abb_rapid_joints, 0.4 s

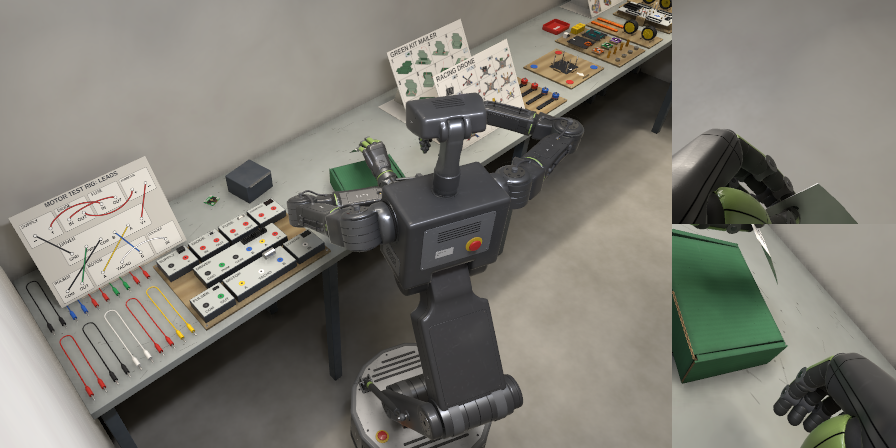R joints 86 65 -83 113 84 -58 10, 475 -221 983, -1 0 -100, 78 63 -1, 39, tips 15 20 124, 21 74 125, 4 74 125, -12 75 122, -27 77 109. L joints 62 17 -95 113 -44 -100 89, 515 -2 1031, 93 5 -38, -38 -2 -93, 0, tips 15 -45 122, 20 -55 124, 4 -58 124, -12 -56 121, -27 -57 109. Torso joints 410. Base. Camera -948 605 2212, 68 -22 -69, -34 -94 -3
T_ROB_R: MoveAbsJ [86.0,64.9,-82.7,112.6,83.9,-57.9,10.4], vmax, fine, tool0;
T_ROB_R: g_MoveTo 39.2;
T_ROB_R: Set_thumb [15.0,19.7,124.1];
T_ROB_R: Set_index [21.0,73.8,125.3];
T_ROB_R: Set_middle [3.8,73.9,125.3];
T_ROB_R: Set_ring [-12.1,74.7,121.6];
T_ROB_R: Set_little [-27.1,76.7,109.1];
T_ROB_L: MoveAbsJ [62.4,17.5,-94.6,113.3,-44.3,-100.2,88.6], vmax, fine, tool0;
T_ROB_L: g_MoveTo 0.0;
T_ROB_L: Set_thumb [15.3,-44.5,121.9];
T_ROB_L: Set_index [20.4,-54.8,124.1];
T_ROB_L: Set_middle [3.9,-57.9,123.7];
T_ROB_L: Set_ring [-12.4,-55.7,120.9];
T_ROB_L: Set_little [-27.0,-56.5,109.3];
Set_torso [409.5];
Set_base [0.0,0.0,0.0];

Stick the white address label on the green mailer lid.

T_ROB_R: MoveAbsJ [86.6,53.6,-82.8,101.1,93.9,-58.4,-8.0], vmax, fine, tool0;
T_ROB_R: g_MoveTo 30.7;
T_ROB_R: Set_thumb [14.6,24.5,123.7];
T_ROB_R: Set_index [21.0,70.7,124.9];
T_ROB_R: Set_middle [3.9,71.5,124.8];
T_ROB_R: Set_ring [-12.1,72.7,121.6];
T_ROB_R: Set_little [-27.2,75.6,109.1];
T_ROB_L: MoveAbsJ [61.4,17.5,-95.5,112.3,-45.5,-100.0,89.9], vmax, fine, tool0;
T_ROB_L: Set_thumb [16.1,-51.6,118.9];
T_ROB_L: Set_index [20.3,-48.1,121.5];
T_ROB_L: Set_middle [4.0,-55.5,122.7];
T_ROB_L: Set_ring [-12.4,-55.5,120.8];
Set_base [0.1,-0.1,0.0];
